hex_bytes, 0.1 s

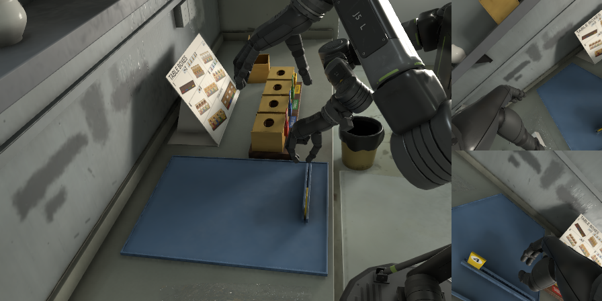R 150 664 928, -9 100 2, -97 -10 20, 16, tips 15 31 124, 24 62 125, 6 62 125, -10 40 66, -21 40 59. L 61 321 702, 0 100 0, 97 0 -23, 96, tips 15 12 123, 21 -106 124, 4 -106 125, -13 -107 122, -28 -104 102. Base. Camera 793, -5 56 83, 100 9 0

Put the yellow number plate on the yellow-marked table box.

9077D08207F07FC802D56800800800800800800800800800800800800800800800800800800800800800000800800800800800800800800800800800800800800800800800800
